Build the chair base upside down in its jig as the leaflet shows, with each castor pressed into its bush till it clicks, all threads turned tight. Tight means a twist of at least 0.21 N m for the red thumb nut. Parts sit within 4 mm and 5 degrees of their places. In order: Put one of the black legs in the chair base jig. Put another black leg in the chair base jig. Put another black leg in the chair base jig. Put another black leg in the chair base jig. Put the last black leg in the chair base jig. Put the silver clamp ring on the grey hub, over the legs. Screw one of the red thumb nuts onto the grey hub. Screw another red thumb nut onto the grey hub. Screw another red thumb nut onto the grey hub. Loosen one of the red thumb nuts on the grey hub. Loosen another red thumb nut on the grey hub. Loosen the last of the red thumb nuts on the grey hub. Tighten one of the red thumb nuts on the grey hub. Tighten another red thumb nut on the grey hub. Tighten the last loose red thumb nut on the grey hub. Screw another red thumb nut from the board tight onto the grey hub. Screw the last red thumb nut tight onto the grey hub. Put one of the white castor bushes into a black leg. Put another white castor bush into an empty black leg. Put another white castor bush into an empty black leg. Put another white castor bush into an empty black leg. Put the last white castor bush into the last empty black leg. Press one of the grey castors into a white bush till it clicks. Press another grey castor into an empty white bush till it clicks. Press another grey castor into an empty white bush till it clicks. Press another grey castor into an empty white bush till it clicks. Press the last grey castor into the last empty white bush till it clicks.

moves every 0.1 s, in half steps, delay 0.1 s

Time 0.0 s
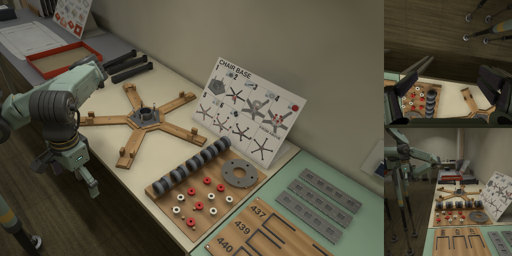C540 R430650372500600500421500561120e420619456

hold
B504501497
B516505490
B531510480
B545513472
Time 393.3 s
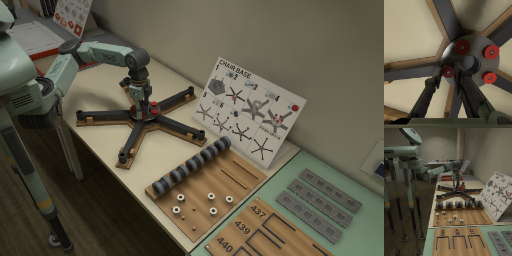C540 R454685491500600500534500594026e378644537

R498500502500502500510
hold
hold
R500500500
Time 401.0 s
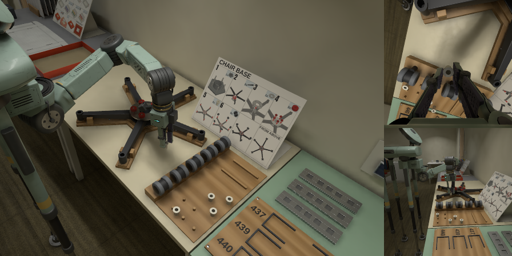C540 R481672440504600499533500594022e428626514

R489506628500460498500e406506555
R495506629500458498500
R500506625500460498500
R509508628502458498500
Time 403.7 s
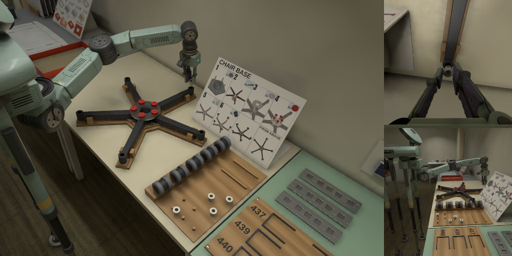C540 R506678551508599511420500561022e414633526

R500510500500500496500
R500520500
R500524500
R500522500
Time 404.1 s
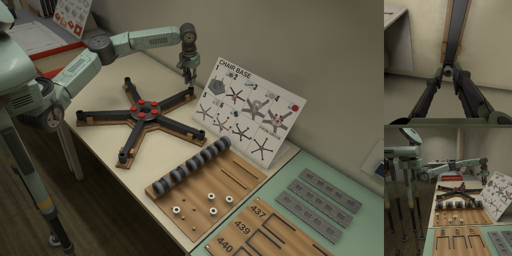C540 R506680550510599511420501561022e413634527

R500514500
R500508500
hold
hold
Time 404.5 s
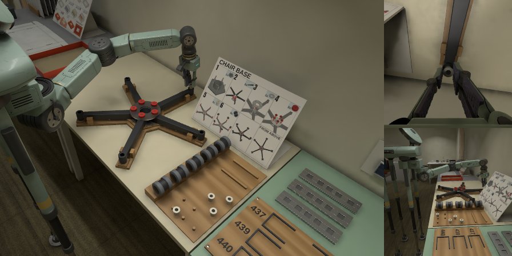C540 R506683551510599511420501561022e412636527

hold
R502502502494500505500
R504504504489500511500
R504508504488500516500
R504510504490500515500
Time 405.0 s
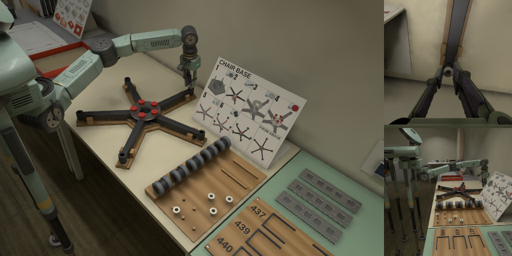C540 R507683551507600507420501561022e416637526

R502514502493500511500
R502516500
R500510500
hold
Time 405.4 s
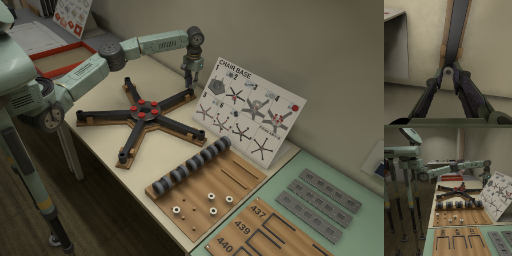C540 R507686551499600502421498561022e423638522

hold
R500500500500500500511
hold
hold
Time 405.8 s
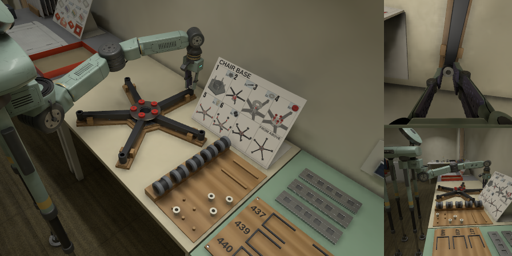C540 R507687551499600502421498561022e423638522

hold
hold
hold
R500488500
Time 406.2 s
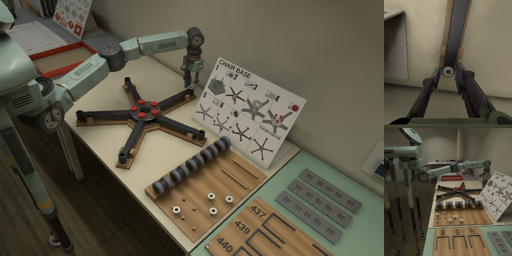C540 R507687551499600502421498561033e423638522

R498474496
R483458478
R468450453
R448462419
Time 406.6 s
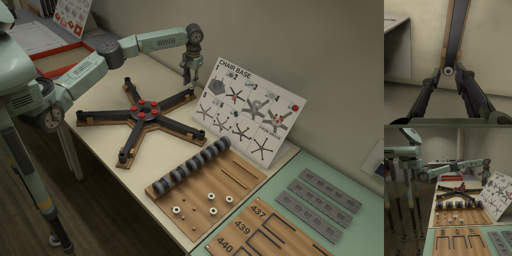C540 R505681548499600502421498561033e422636522

R437484392
R431498377498500500500
R435500369
R444500367
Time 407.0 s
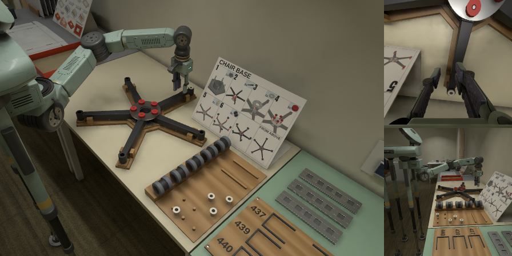C540 R495677530500600503421498561033e406632529

R452502367
R461500368
R469500371496500500500
R479500370
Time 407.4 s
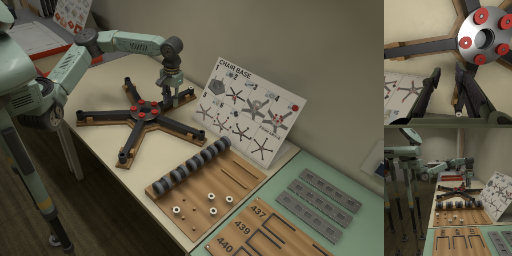C540 R485677504500600503420498561033e400629530

R487500371
R497500371
R506502375
R516502373
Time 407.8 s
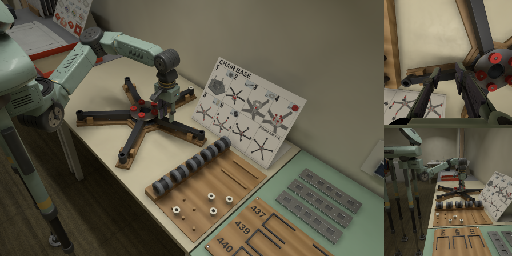C540 R482677474500600502420499561033e407626526

R524500378
R532500378
R540500377e595514437
R549500382e596522428
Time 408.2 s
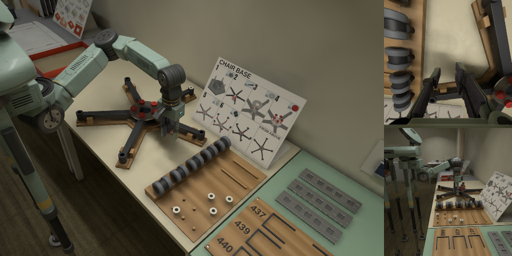C540 R487677449499600502420498561033e424622516

R557500383496500498500
R567500382
R577500382
R585504385
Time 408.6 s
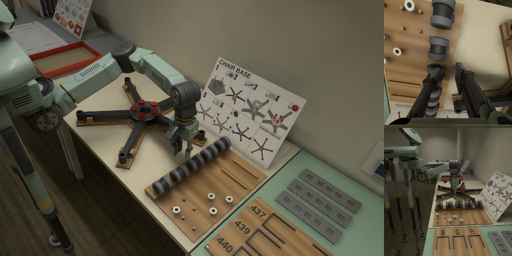C540 R500677425499600500420499561033e443625499

R590510391
R589530401
R583548414
R556550445
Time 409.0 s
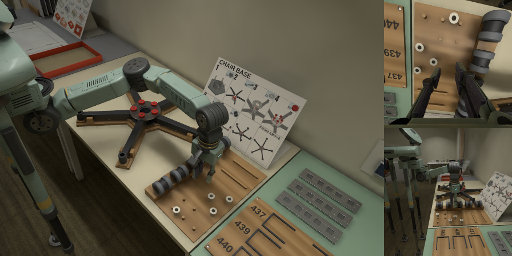C540 R515680405499600500420499561033e458629473

R533536472
R515518492
hold
hold
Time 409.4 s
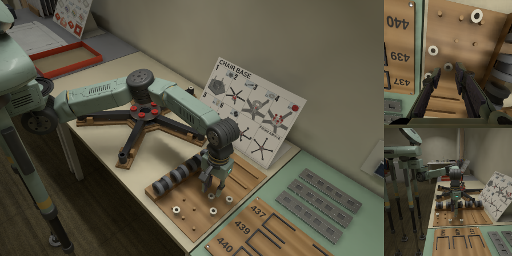C540 R523687397500600500420500561033e462634462

hold
hold
R500506502
R498514502
R498528502
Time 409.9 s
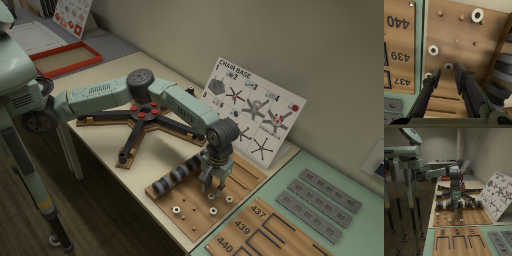C540 R524688397500600500420500561033e462634463

R500536500
R500532500
R500520500
hold
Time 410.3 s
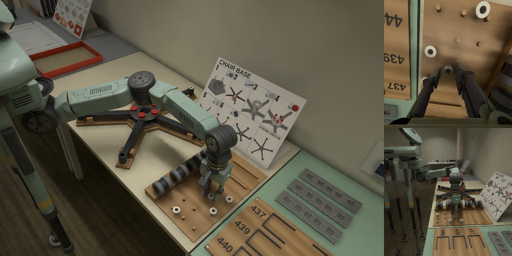C540 R523694397500600500421500561033e462637464

hold
R500500500500500500487
hold
hold
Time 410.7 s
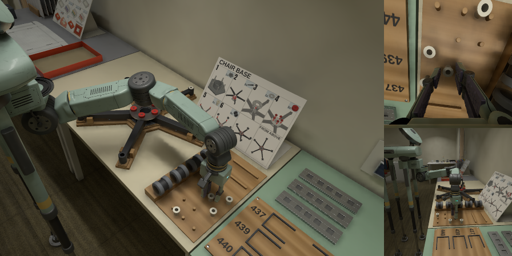C540 R523695397500600500420500561033e462637464

hold
hold
hold
R500490500
R498476504
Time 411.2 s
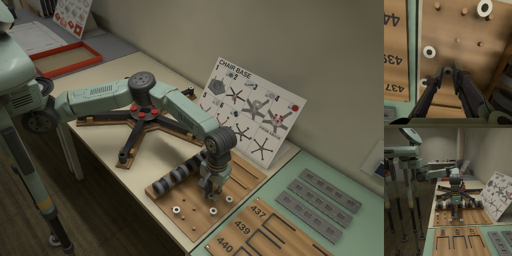C540 R523695397500600500421500561022e462637464

R490446517
R478420539
R463408565502500500500
R450420586502500500500
